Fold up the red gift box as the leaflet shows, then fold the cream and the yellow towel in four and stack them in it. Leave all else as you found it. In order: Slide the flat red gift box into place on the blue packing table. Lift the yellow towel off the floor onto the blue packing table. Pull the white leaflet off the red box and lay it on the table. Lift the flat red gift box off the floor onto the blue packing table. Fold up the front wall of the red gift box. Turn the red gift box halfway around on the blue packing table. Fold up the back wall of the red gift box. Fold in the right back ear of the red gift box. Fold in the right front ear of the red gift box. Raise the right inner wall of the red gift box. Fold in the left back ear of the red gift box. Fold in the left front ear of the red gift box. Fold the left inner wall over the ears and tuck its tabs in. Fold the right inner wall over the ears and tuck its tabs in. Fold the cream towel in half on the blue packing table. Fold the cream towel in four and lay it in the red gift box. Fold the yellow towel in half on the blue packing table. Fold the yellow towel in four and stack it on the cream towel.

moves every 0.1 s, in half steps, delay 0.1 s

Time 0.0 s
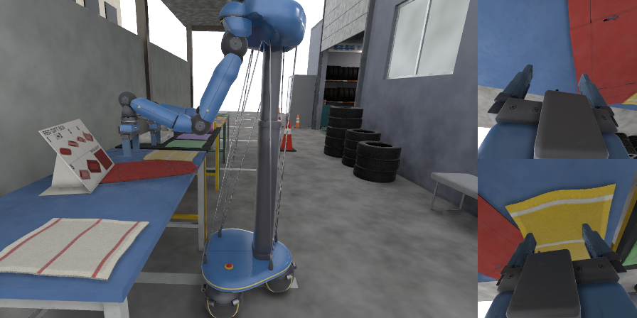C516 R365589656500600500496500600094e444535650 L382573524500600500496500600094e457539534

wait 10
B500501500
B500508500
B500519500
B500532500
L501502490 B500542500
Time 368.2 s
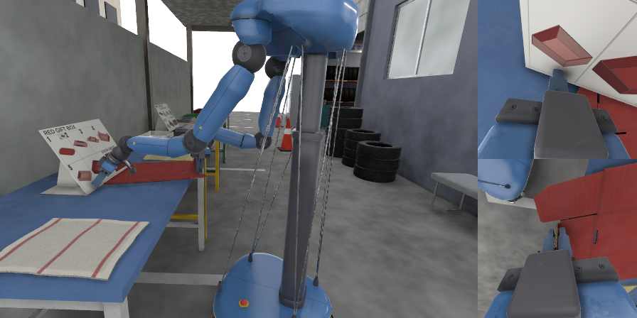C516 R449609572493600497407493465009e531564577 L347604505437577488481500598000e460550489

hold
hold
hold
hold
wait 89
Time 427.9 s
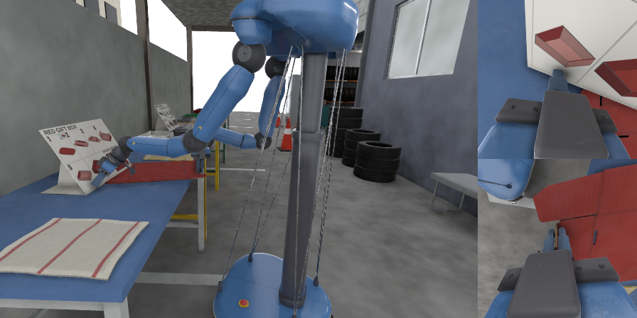C516 R449609572494600497407494464008e531564577 L346604505437577488481500598000e459549489

hold
hold
hold
hold
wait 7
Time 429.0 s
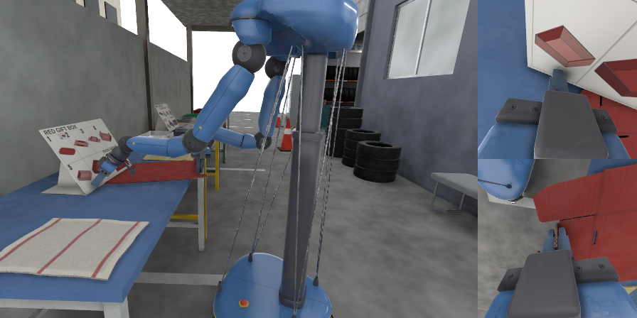C516 R449609572494600497407494464008e531564577 L346604505437577488481500598000e459549489

hold
hold
hold
hold
hold
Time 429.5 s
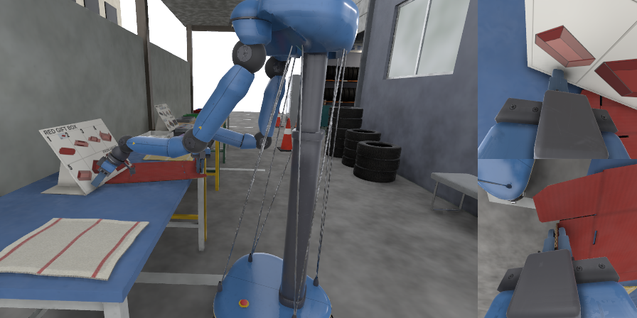C516 R449609572494600497407494464008e531564577 L346604505437577488481500598000e459549489

hold
hold
hold
hold
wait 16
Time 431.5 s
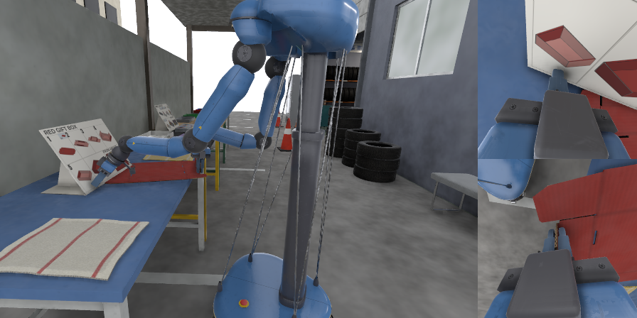C516 R449609572494600497407494464008e531564577 L346604505437577488481500598000e459549489

hold
hold
hold
hold
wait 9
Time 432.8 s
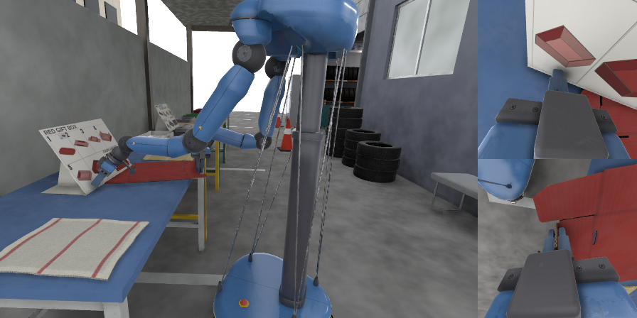C516 R449609572494600497407494464008e531564577 L346604505437577488481500598000e459549489

hold
hold
hold
hold
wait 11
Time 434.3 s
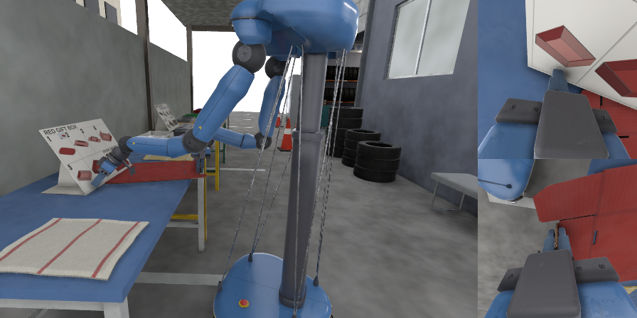C516 R449609572494600497407494464008e531564577 L346604505437577488481500598000e459549489

hold
hold
hold
hold
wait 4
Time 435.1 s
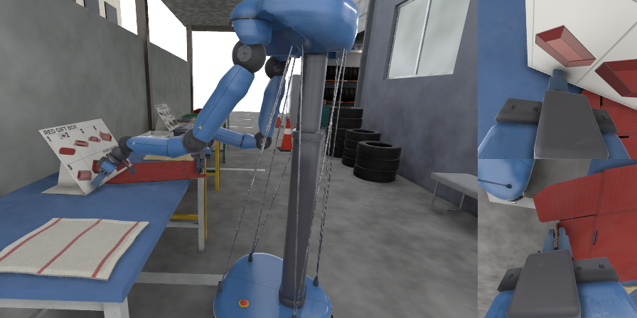C516 R450609572494600497407494464008e531564577 L346604505437577488481500598000e459549489

hold
hold
hold
hold
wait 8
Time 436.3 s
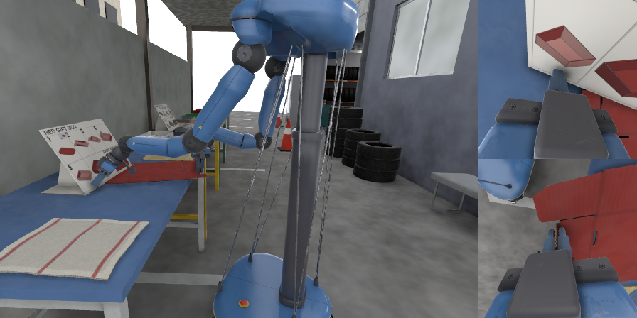C516 R450609572494600497407494464008e531564577 L346604505437577488481500598000e459549489

hold
hold
hold
hold
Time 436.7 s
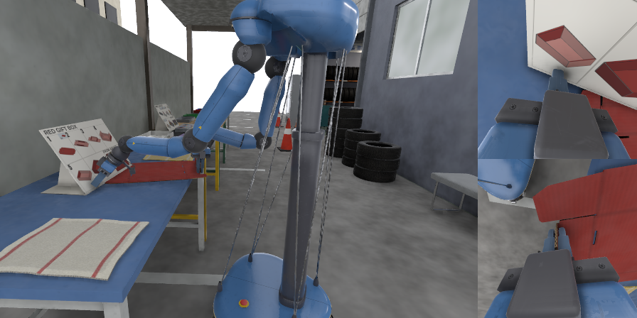C516 R450609572494600497407494464008e531564577 L346604505437577488481500598000e459549489

hold
hold
hold
hold
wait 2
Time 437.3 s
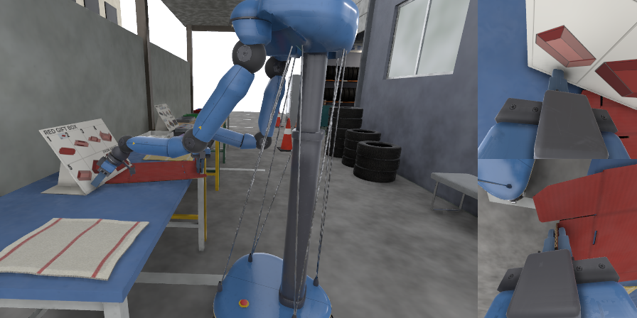C516 R450609572494600497407494464008e531564577 L346604504437577488481500598000e459549489

hold
hold
hold
hold
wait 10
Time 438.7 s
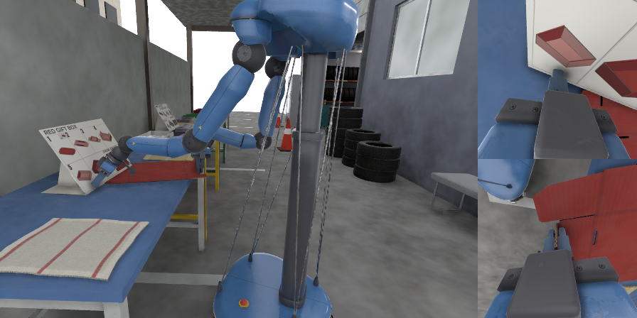C516 R450609572494600497407494464008e531564577 L346604504437577488481500598000e459549489

hold
hold
hold
hold
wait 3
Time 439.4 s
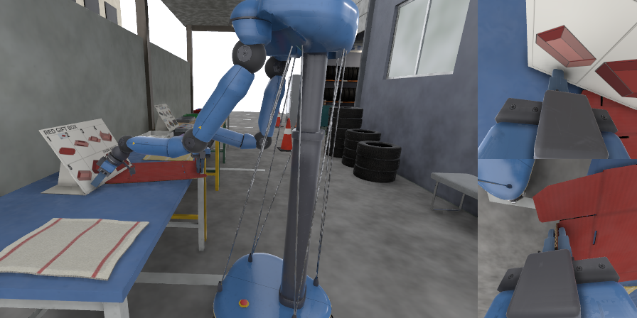C516 R450609572494600497407494464008e531564577 L346604504437577488481500598000e459549489

hold
hold
hold
hold
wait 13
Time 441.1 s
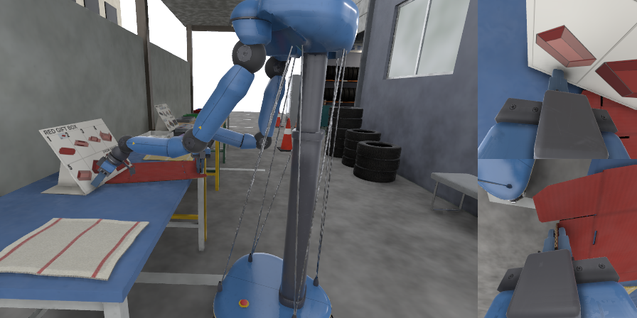C516 R450609572494600497407494464008e531564577 L346604504437577488481500598000e459549489

hold
hold
hold
hold
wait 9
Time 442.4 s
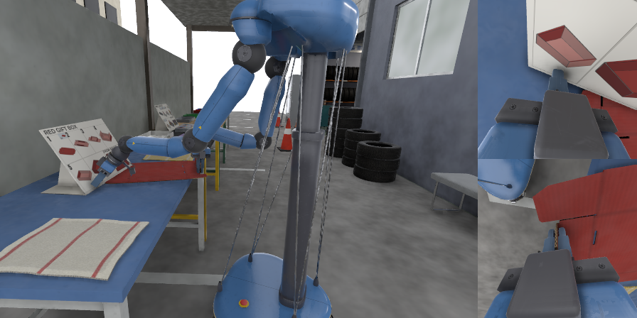C516 R450609572494600497407494464008e531564577 L346604504437577488481500598000e459549489

hold
hold
hold
hold
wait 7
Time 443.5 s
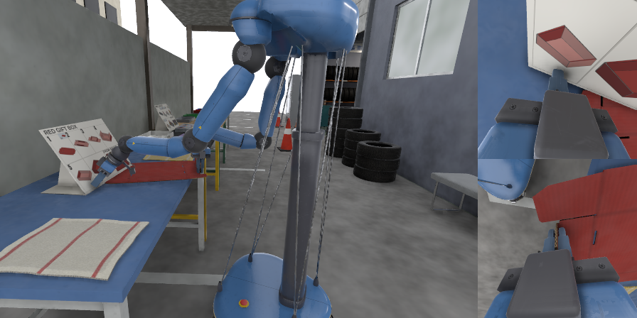C516 R450609572494600498407494464008e531564577 L346604504437577488481500598000e459549489

hold
hold
hold
hold
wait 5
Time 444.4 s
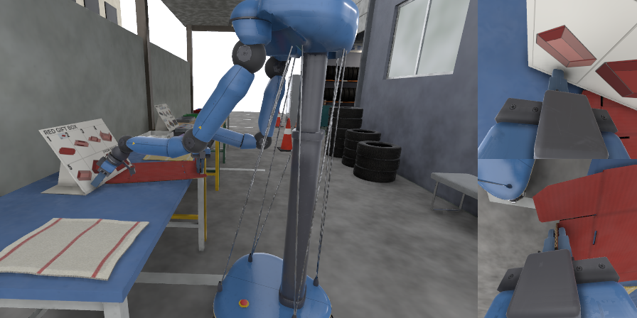C516 R450609572494600497407494464008e531564577 L346604504437577488481500598000e459549489

hold
hold
hold
hold
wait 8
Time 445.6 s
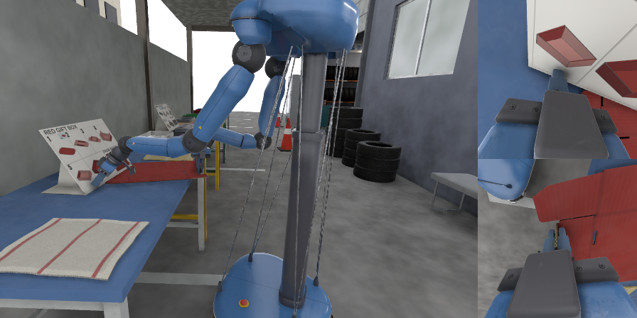C516 R450609572494600498407494464008e531564577 L346604504437577488481500598000e459549489

hold
hold
hold
hold
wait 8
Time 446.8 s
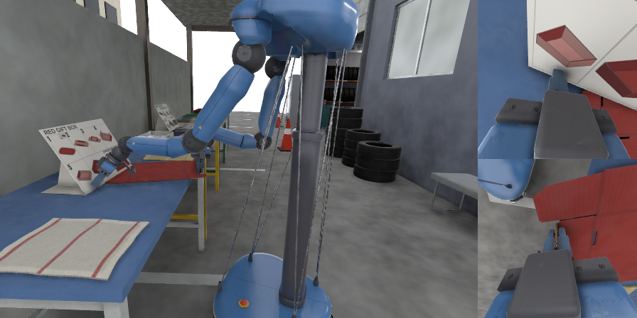C516 R450609572494600498407494464008e531564577 L346604504437577488481500598000e459549489

hold
hold
hold
hold
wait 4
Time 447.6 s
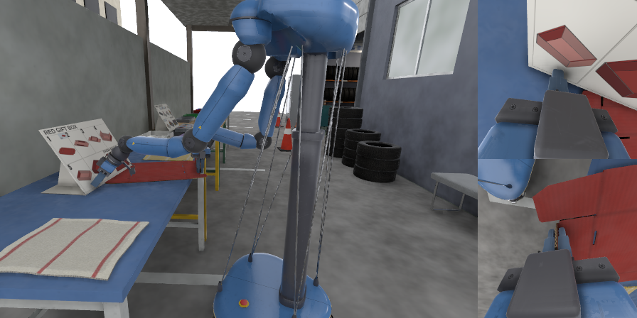C516 R450609572494600498407494464008e531564577 L346604504437577488481500598000e459549489

hold
hold
hold
hold
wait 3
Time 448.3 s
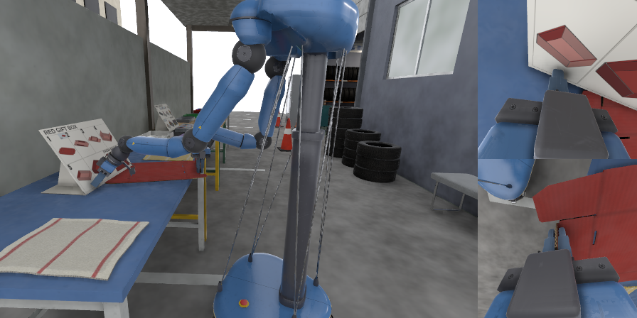C516 R450609572494600498407494464008e531564577 L346604504437577488481500598000e459549489

hold
hold
hold
hold
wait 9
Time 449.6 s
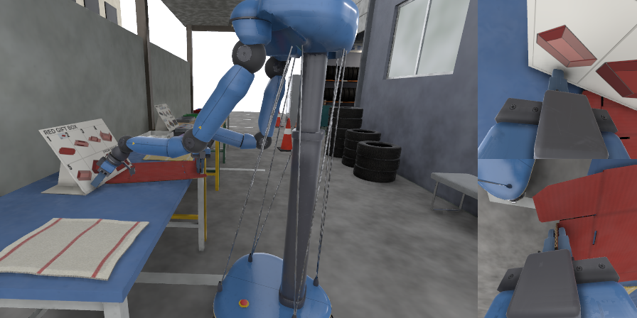C516 R450609572494600498407494464008e531564577 L346604504437577488481500598000e459549489

hold
hold
hold
hold
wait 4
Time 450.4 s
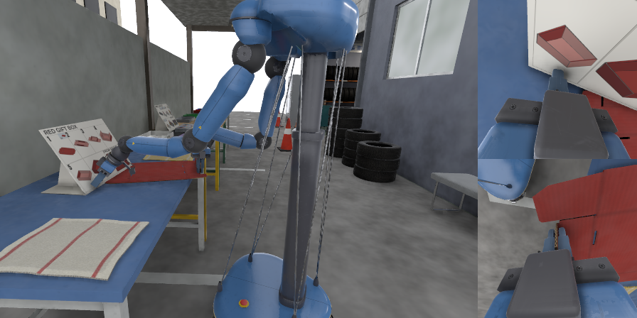C516 R450609572494600498407494464008e531564577 L346604504437577488481500598000e459549489

hold
hold
hold
hold
hold
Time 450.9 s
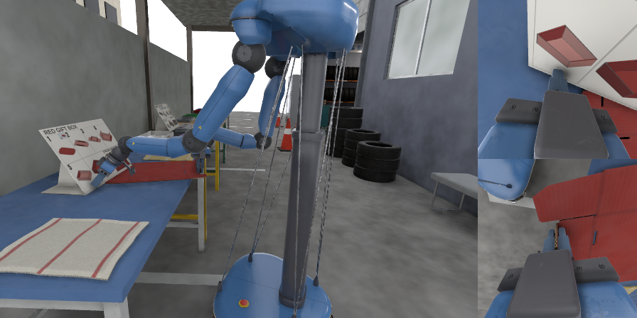C516 R450609572494600498407494464008e531564577 L346604504437577488481500598000e459549489

hold
hold
hold
hold
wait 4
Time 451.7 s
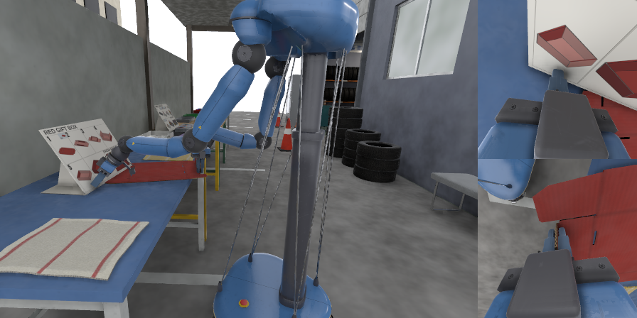C516 R450609572495600498407494464008e531564577 L346604504437577488481500598000e459549489

hold
hold
hold
hold
hold
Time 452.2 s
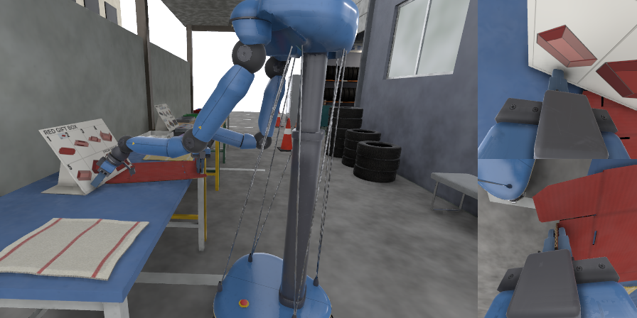C516 R450609572495600498407494464008e531564577 L346605504437577488481500598000e459549489

hold
hold
hold
hold
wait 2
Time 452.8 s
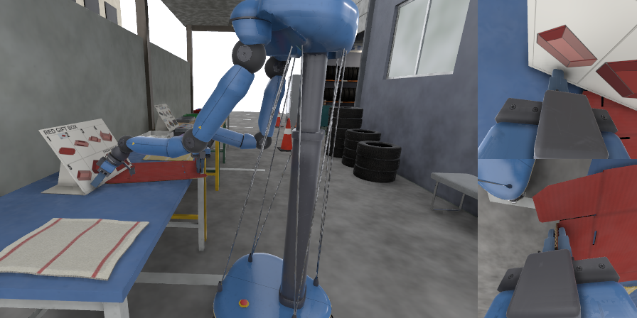C516 R450609572495600498407494464008e531564577 L346605504437577488481500598000e459549489

hold
hold
hold
hold
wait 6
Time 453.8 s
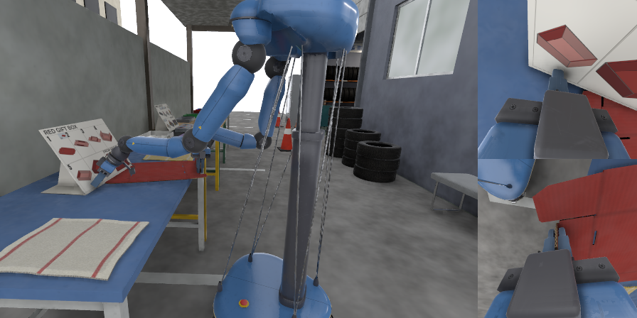C516 R450609572495600498407494464008e531564577 L346605504437577488481500598000e459549489

hold
hold
hold
hold
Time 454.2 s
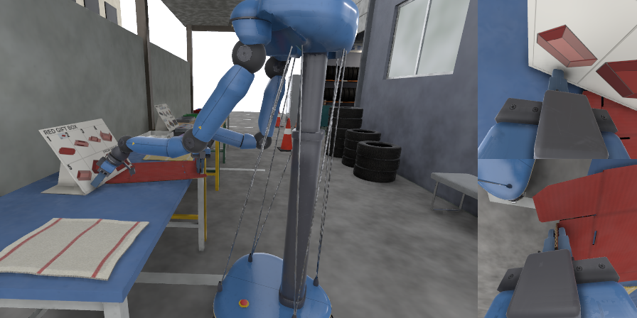C516 R450609572495600498407494464008e531564577 L346605504437577488481500598000e459549489

hold
hold
hold
hold
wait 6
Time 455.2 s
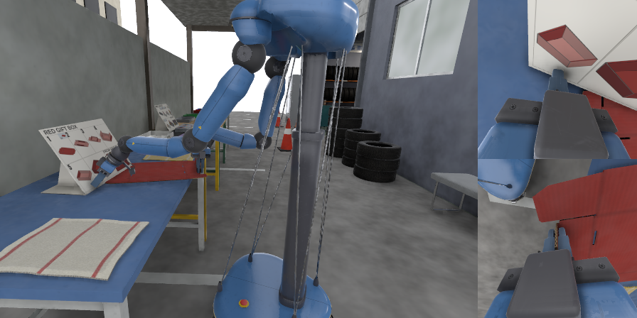C516 R450609572495600498407494464008e531564577 L346605504437577488481500598000e459549489

hold
hold
hold
hold
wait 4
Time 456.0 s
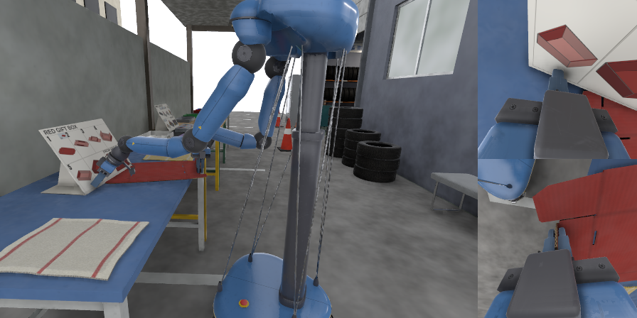C516 R450609572495600498407494464008e531564577 L346605504437577488481500598000e459549489

hold
hold
hold
hold
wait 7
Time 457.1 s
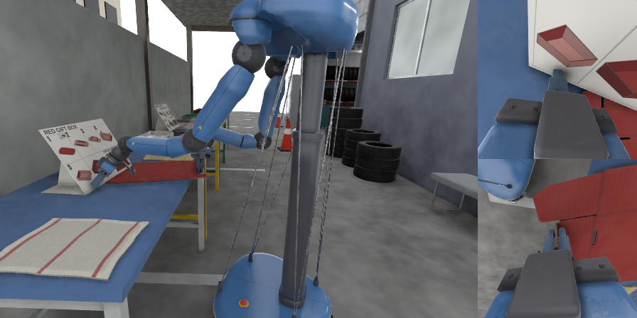C516 R450609572495600498407494464008e531564577 L346605504437577488480500598000e459549489

hold
hold
hold
hold
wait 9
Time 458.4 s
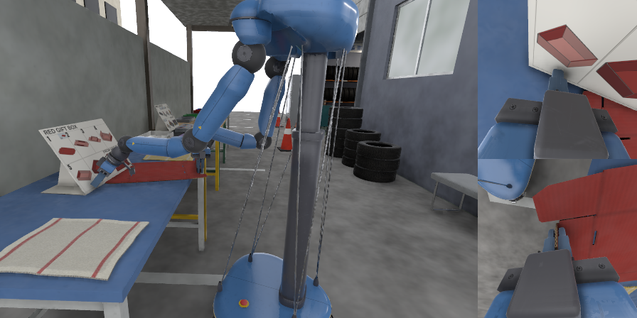C516 R450609572495600498407494464008e531564577 L346605504437577488480500598000e459549489

hold
hold
hold
hold
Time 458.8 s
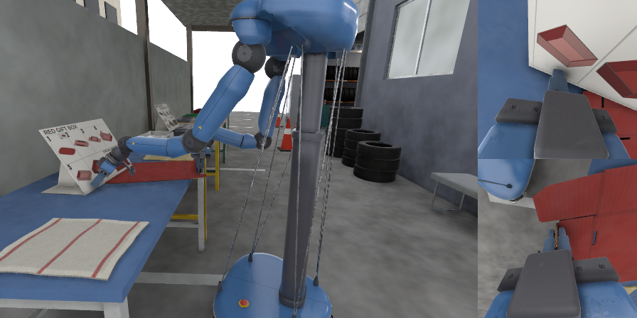C516 R450609572495600498407494464008e531564577 L346605504437577488480500598000e459549489

hold
hold
hold
hold
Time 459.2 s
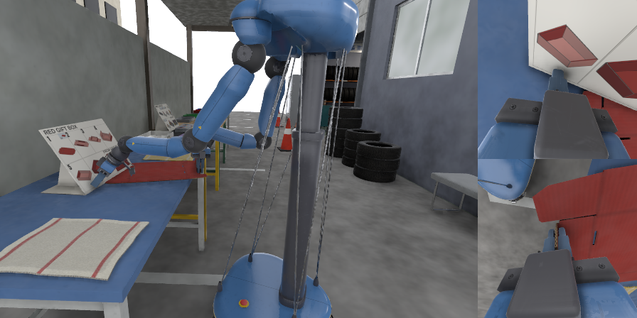C516 R450609572495600498407494464008e531564577 L346605504437577488480500598000e459549489

hold
hold
hold
hold
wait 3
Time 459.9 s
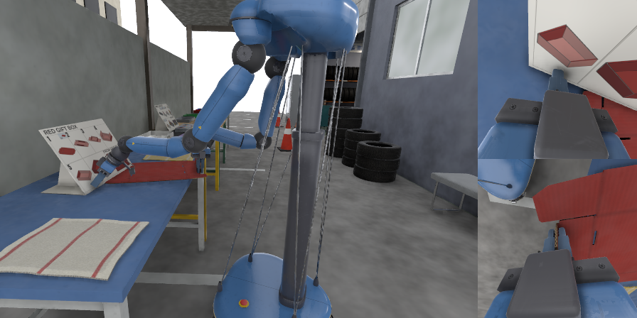C516 R450609572495600498407494464008e531564577 L346605504437577487480500598000e459549489

hold
hold
hold
hold
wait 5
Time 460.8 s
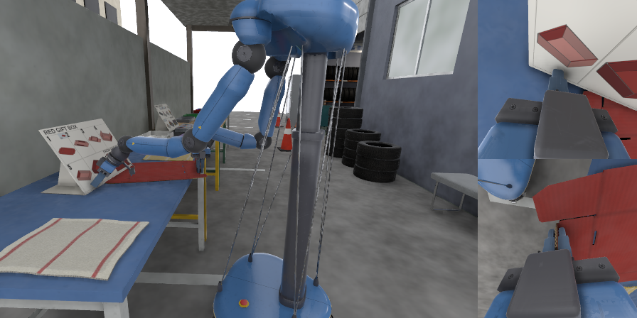C516 R450609572495600498407494464008e531564577 L346605504437577487480500598000e459549489

hold
hold
hold
hold
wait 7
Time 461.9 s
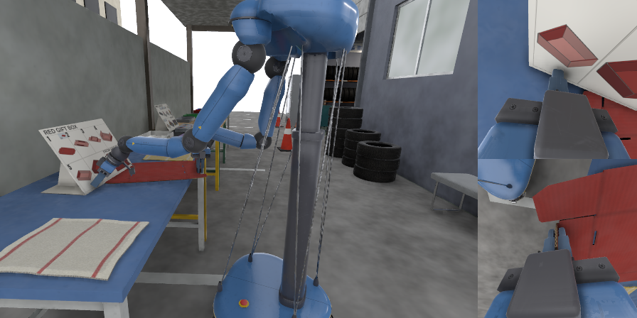C516 R450609572495600498407494464008e531564577 L346605504437577487480500598000e459549489

hold
hold
hold
hold
hold
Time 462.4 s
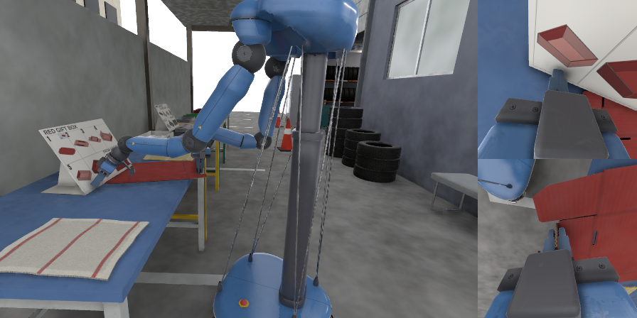C516 R450609572495600498407494464008e531564577 L346605504437577487480500598000e459549489

hold
hold
hold
hold
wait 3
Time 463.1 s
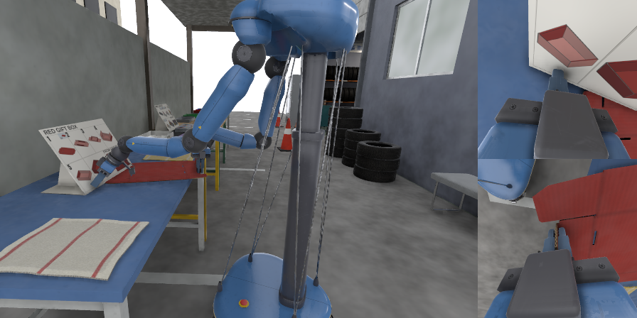C516 R450609572495600498407494464008e531564577 L346605504437577487480500598000e459549489

hold
hold
hold
hold
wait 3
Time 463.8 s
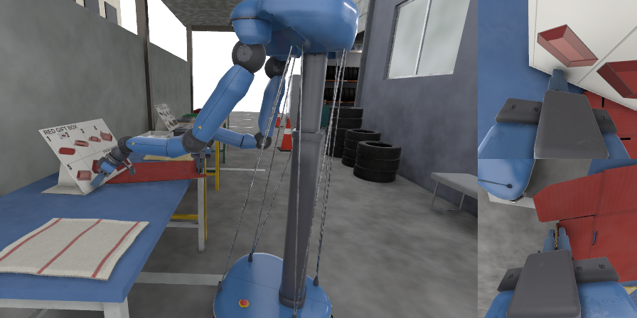C516 R450609572495600498407494464008e531564577 L346605504437577487480500598000e459549489

hold
hold
hold
hold
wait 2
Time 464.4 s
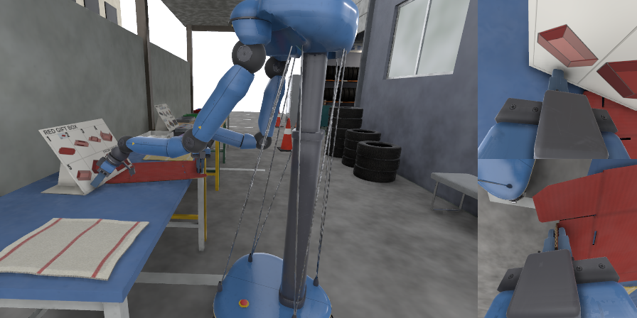C516 R450609572495600498407494464008e531564577 L346605504437577487480500598000e459549489

hold
hold
hold
hold
hold
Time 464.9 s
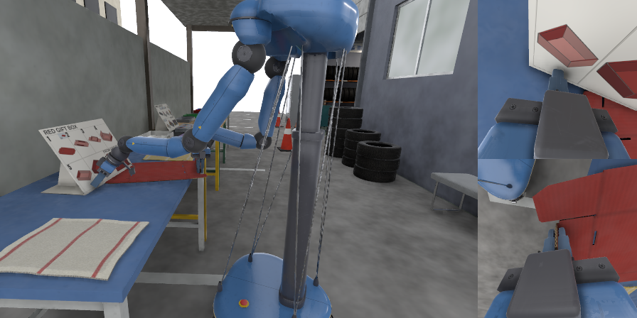C516 R450609572495600498407494464008e531564577 L346605504437577487480500598000e459549489

hold
hold
hold
hold
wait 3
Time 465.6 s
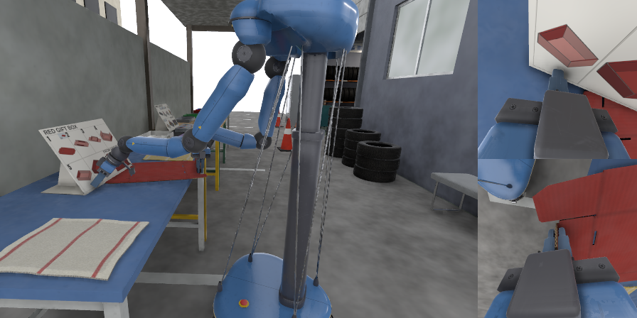C516 R450609572495600498407494464008e531564577 L346605504437577487480500598000e459549489

hold
hold
hold
hold
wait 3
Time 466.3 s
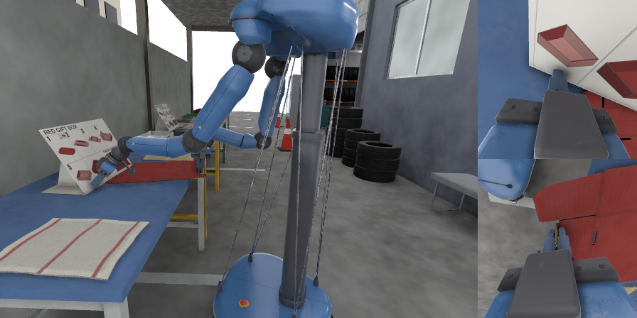C516 R450609572495600498407494464008e531564577 L346605504437577487480500598000e459549489

hold
hold
hold
hold
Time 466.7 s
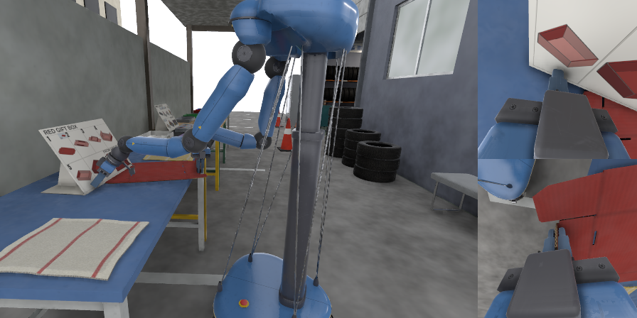C516 R450609572495600498407494464008e531564577 L346605504437577487480500598000e459549489

hold
hold
hold
hold
hold
